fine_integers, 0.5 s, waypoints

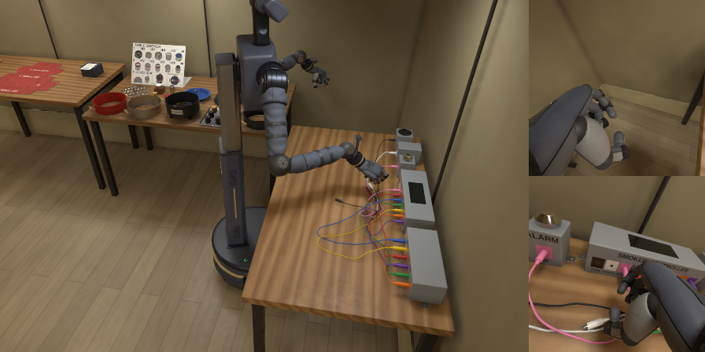R 508 -383 910, 31 18 -93, 79 -60 14, 12, tips 17 28 106, 17 66 108, 6 44 74, -10 40 66, -21 39 59. L 441 350 1024, 14 -31 -94, -91 -42 0, 12, tips 17 -27 107, 17 -66 108, 6 -44 74, -10 -40 66, -21 -39 60. Base. Camera -182 -1757 2032, 11 79 -60, 99 -14 -1
50825,-38328,91005,-27321,-13913,-5694,1227,1747,2768,10620,1733,6633,10763,608,4356,7401,-979,4021,6576,-2147,3886,5931,44068,35043,102368,24639,-15649,4316,1243,1704,-2745,10663,1734,-6617,10761,606,-4358,7376,-964,-4015,6582,-2113,-3873,5970,0,0,0

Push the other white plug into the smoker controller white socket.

50368,-37997,88977,-21817,-19255,-4228,1250,1754,2751,10621,1737,6625,10772,644,4376,7390,-982,4022,6576,-2106,3893,5886,44148,34993,102382,24685,-15610,4222,1298,1700,-2740,10663,1666,-6672,10736,650,-4390,7401,-969,-4021,6581,-2091,-3866,5974,-1,0,4
